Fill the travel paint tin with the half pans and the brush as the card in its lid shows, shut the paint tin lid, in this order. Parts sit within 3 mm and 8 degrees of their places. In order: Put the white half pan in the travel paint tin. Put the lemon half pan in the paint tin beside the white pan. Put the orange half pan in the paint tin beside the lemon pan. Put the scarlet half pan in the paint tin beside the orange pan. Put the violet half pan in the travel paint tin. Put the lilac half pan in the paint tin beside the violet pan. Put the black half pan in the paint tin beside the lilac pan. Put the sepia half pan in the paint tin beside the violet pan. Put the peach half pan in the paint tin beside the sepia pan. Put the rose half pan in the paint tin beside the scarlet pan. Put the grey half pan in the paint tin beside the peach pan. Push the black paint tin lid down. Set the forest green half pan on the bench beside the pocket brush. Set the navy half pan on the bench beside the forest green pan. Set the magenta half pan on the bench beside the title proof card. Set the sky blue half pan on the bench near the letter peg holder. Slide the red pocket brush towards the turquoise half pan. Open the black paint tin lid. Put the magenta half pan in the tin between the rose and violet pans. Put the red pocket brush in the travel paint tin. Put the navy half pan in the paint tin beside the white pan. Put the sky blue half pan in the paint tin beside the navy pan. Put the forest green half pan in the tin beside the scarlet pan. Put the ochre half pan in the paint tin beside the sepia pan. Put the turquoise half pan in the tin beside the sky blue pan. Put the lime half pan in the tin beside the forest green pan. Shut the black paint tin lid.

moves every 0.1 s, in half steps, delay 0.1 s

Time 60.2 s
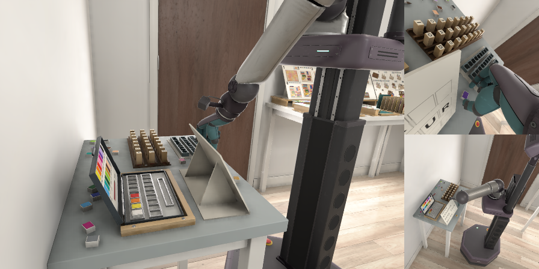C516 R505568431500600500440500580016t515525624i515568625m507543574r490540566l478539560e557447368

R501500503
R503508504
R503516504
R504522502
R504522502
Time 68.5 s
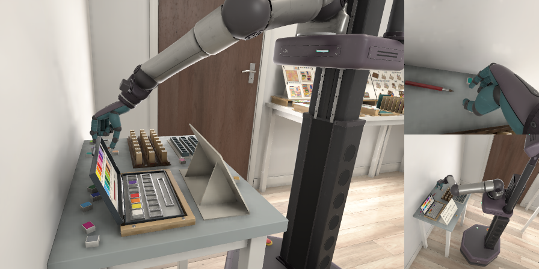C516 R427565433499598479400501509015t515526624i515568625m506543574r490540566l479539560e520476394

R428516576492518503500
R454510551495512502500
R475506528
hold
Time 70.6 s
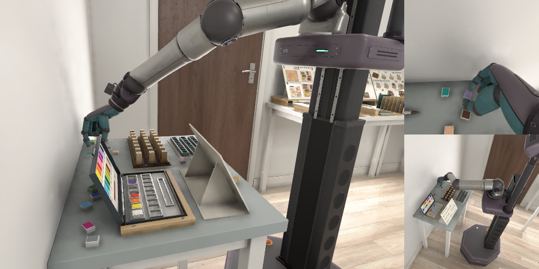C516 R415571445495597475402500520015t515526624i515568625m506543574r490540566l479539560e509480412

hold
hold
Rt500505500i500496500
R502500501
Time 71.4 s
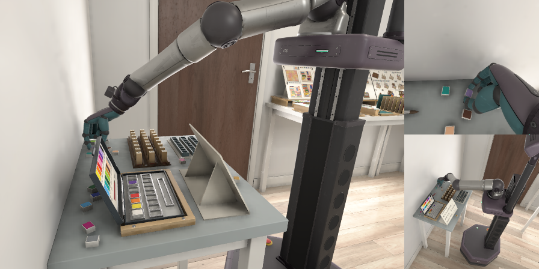C516 R415572445495597475402500520007t515531625i515563625m506543574r490540566l479539560e509481412

Rt500501499i500498499
Rm500500499r500500499l500500499
Rm500500498l500500498
Rt500502500i500499500r500500498
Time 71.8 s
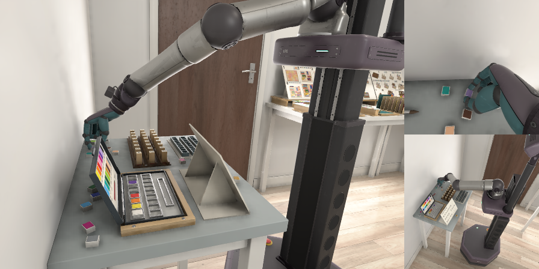C516 R415572445495597475402500520007t515531624i515563625m506543573r490540565l479539558e509481412

hold
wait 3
R502488501
R506476496
R523464475499494502500
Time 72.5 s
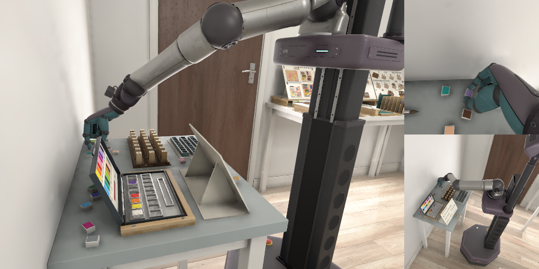C516 R415571445495597475402500520007t515531625i515563625m506543572r490540564l479539558e509480411

R547460452496488503500
R572464428496482505500e547482420
R593470412494478504500e561488409
R606478404494474504500e573492407
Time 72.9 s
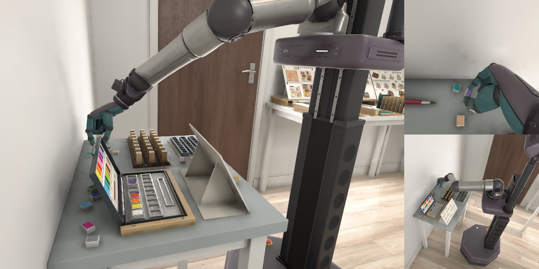C516 R422566437495596473401499514007t515531625i515563625m506543572r490540564l479539558e513477404

R611482402494470504500e574496415
R611486402493468505500e577498422
R610490400493468505500e578500429
R606494398491468505500e580500434
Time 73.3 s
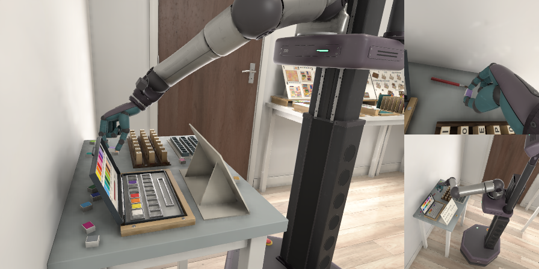C516 R439563422497595469400496498007t515531625i515563625m506543572r490540564l479539558e524476390

R602498393492468503500e579500440
R591506388492468503500e575502449
R577512386492470503500e569502458
R554520386493474501500e554506470
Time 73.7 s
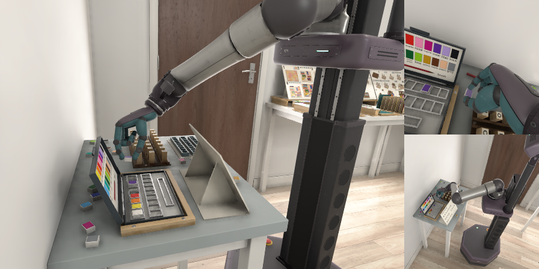C516 R456564402501594465402493479007t515531625i515563625m506543572r490540564l479539558e540477378

R532524396493478501500
R516520425496484500500
hold
hold
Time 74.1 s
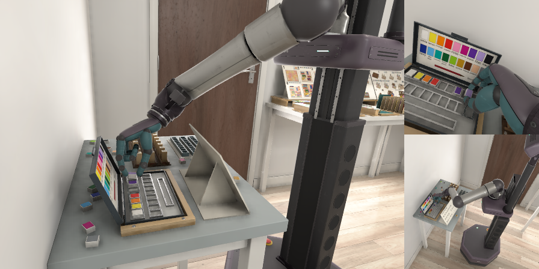C516 R461567388504593463405492470007t515531625i515563625m506543572r490540564l479539558e545477375

hold
hold
R499498502
hold
hold
R498498504
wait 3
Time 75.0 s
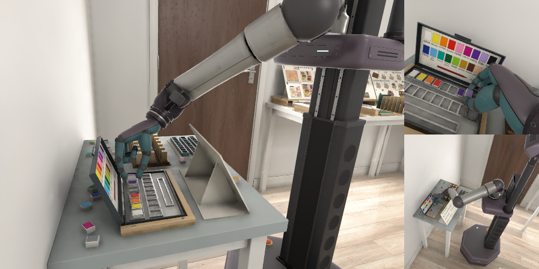C516 R460567388504593463405492469007t515531625i515563625m506543572r490540564l479539558e545477376

R501504503500502500500
R500508504
R502508505503504499500
R503506508506502496500t500501500
R503502504516502494500i500499500
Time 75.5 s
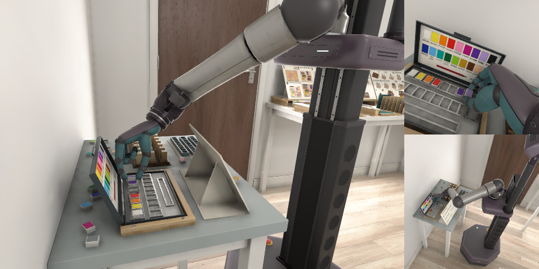C516 R460568388504593463405492470007t515531625i515563625m506543572r490540564l479539558e545478375

R500500500523500493500t500499500i500501500
R497498496522500495500t500497500i500503500
R499498497515500496500
Rt500497500
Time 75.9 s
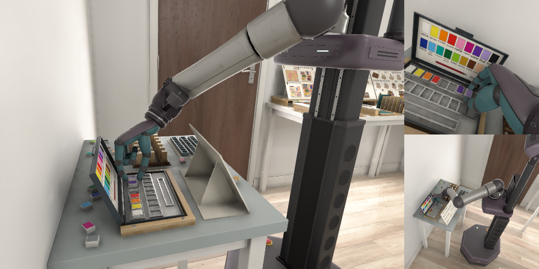C516 R460569388507596472405498470008t515530625i515564625m506543572r490540564l479539558e546476374

R502498501t500497500i499503500m500500501r500500501
R501496503t500496500i499503500
R501494503t500496500i499504500
R501494503t500496500
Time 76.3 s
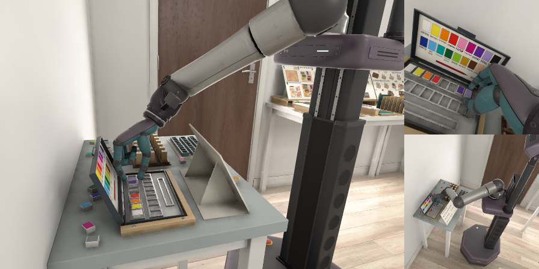C516 R460568388508597475404500470011t515528624i515566625m506543573r490540564l479539558e547475374

hold
Rt501500500
Rt500501500i500499500l500500501
R501498503m500500501r500500501
Rt500501500l500500502
hold
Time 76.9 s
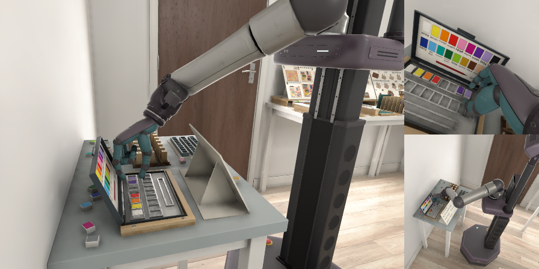C516 R460568388508597475404500470014t515526624i515568625m506543574r490540565l478539560e547474374

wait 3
R503498504
hold
hold
R502500501
hold
hold
R501488503
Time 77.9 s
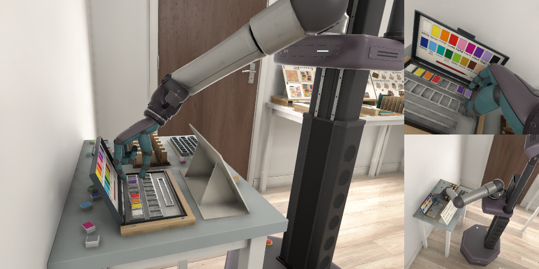C516 R461568388508597475404500470014t515526624i515568625m506543574r490540565l478539560e547474373

R498476508t500501500
R494464535504498502500t500502500i500498500m500500499l501500499e493490501
R487460569505498503500t500501500i500501500m500500501l501500500e478494509
R472462604508496502500t500502500i500498500m500501500l500500499e455508525
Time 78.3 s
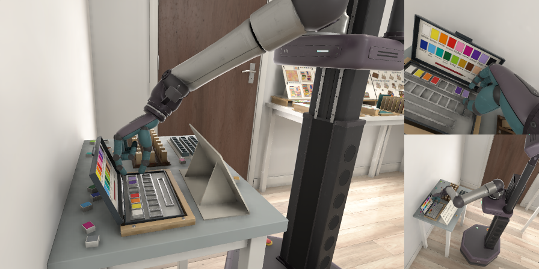C516 R460564390507597476405500470013t515527624i515567625m506543573r490540565l479539559e547473373

R455470622510496503500t500499500i500499500m500501501l500500501e435514540
R440478631512494503500i500499500e419522554
R429488630512494503500t500499500e414524563
R425498628512494503500e412528573
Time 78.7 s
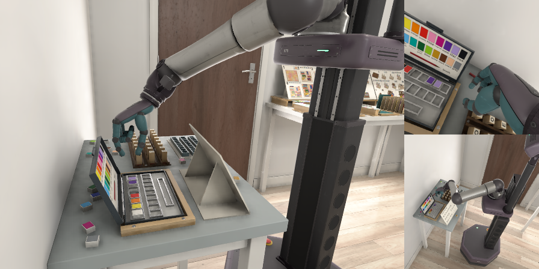C516 R452560411506598483405500467014t515527624i515567625m506544574r490540566l479539560e535475381

R422504627511494505500e416530579
R420512626513494506500e416530588
R418516625513494506500e421532595
R418520625513494506500e424532603
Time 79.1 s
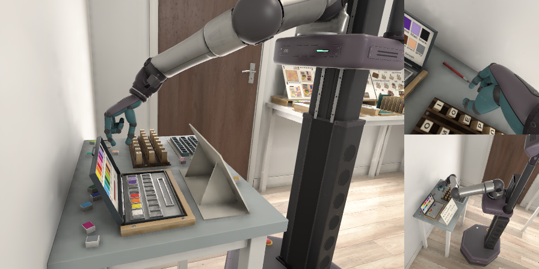C516 R441561429505599488407500464014t515527624i515567625m506544574r490540566l479539560e525479390

R421522624513494506500e431530607
R421524624513496506500e434528615
R422524622511496505500e440524620
R428524614511496505500e448520619
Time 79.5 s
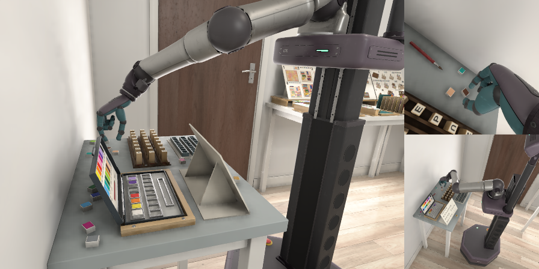C516 R426565451502600496408501461014t515527624i515567625m506544574r490540566l479539560e511485412

R437520600509496504500e458514611
R458512569
hold
R494502513
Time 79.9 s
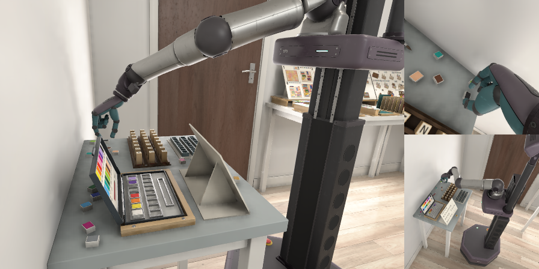C516 R418568463501600500408501460014t515527624i515567625m506544574r490540566l479539560e506486425

R499500502501500503500
hold
R502498501
hold
hold
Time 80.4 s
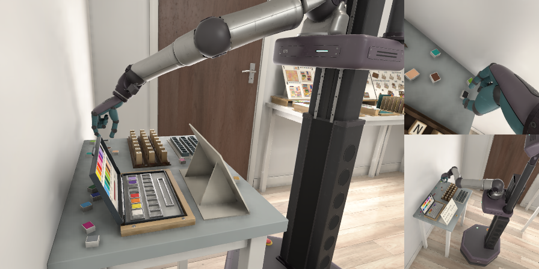C516 R417568464500600500408500460014t515527624i515567625m506544574r490540566l479539560e505486427

R504506502
R504514502500498500500
R504520502
R504520502
R502514501
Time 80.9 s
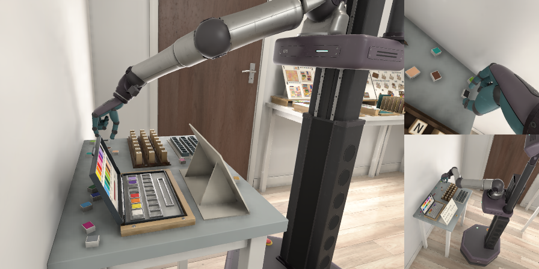C516 R417570464500600500409500459014t515527624i515567625m506544574r490540566l479539560e505487428

R502510501
hold
hold
hold
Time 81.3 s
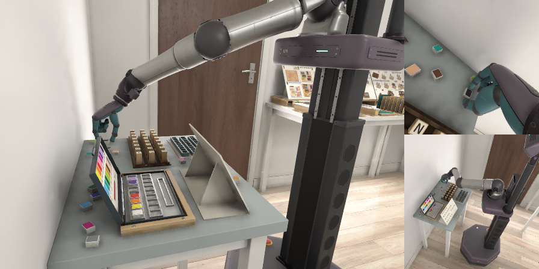C516 R417572464500600500409500459014t515527624i515567625m506544574r490540566l479539560e505488429

Rt500505500i500496500
hold
Rt500505500i500495500
Rt500504500i501495500
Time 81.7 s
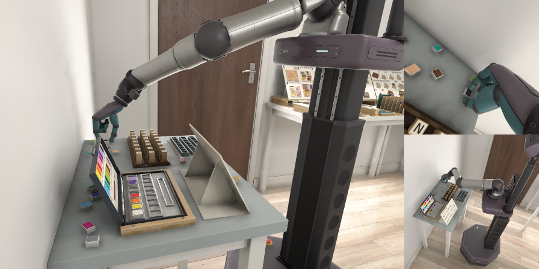C516 R417572464500600500409500459008t515531625i515563626m506544574r490540566l479539560e505488429

Rt500499500i500497500
Rt500502499i500498499m500500499l500500499
Rm500500498r500500499l500500498
Rt500505499i500497499
Rr500500498
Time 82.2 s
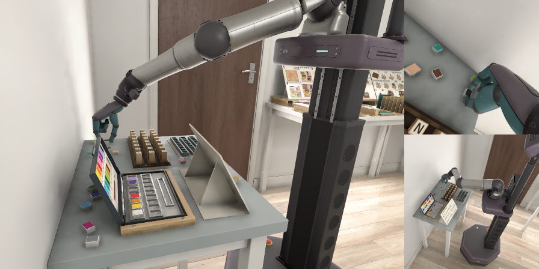C516 R417572464500600500409500459007t515531624i515562625m506544573r491540565l479539559e505488429

Rm500499499l500501499
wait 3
R503498499
R504498497
hold
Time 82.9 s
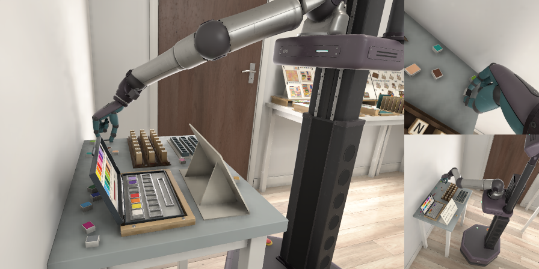C516 R417572464500600500409500459006t515532624i515562625m506543572r491540563l478540557e505488428

hold
hold
hold
R502486501
R504476495
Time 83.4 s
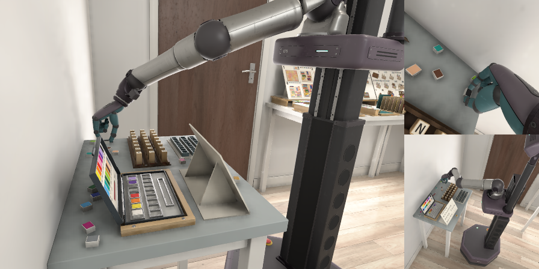C516 R417572464500600500409500459006t515532624i515562625m506543572r491540563l478540557e505488428

R518466476e508490460
R536464448497502501500e522486426
R553464421495504502500e538488398
R565466400493504501500e552486383
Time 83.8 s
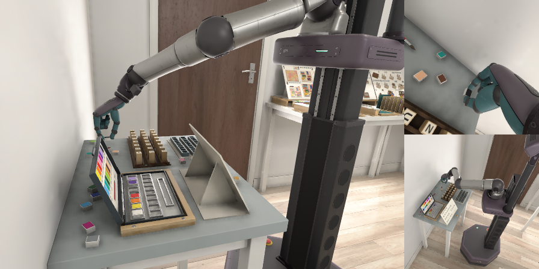C516 R420567460500600500409500459006t515532624i515562625m506543572r491540563l478540557e507486423

R576470388493504501500e563484377
R579472380493504501500e571482379
R581476377493506501500e581480381
R581478377493506501500e587478388
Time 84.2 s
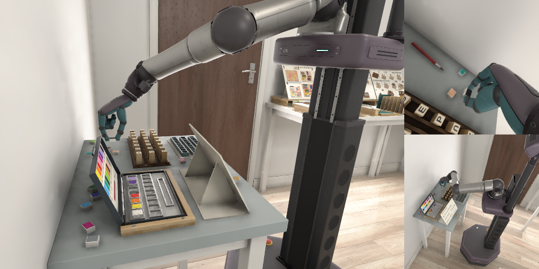C516 R433562440498600495407497462006t515532624i515562625m506543572r491540563l478540557e519483399

R584482376493506501500e592476395
R584486376493504501500e597474404
R584492376491504500500e600474412
R581500377494504499500e601478424
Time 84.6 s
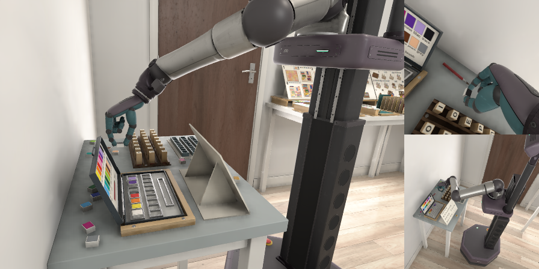C516 R446560420497600491406494465006t515532624i515562625m506543572r491540563l478540557e534479383

R576512379494506499500e600484435
R568522382494504499500
R554534393493504501500
R538540407
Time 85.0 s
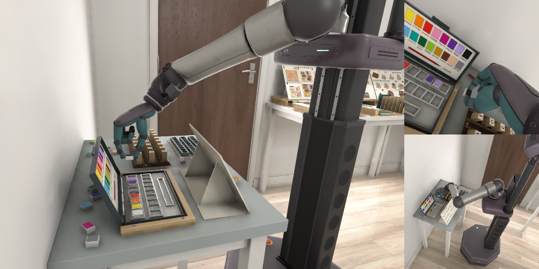C516 R456563400497599488406493468006t515532624i515562625m506543572r491540563l478540557e549477374

R521532437
hold
R503506488
hold
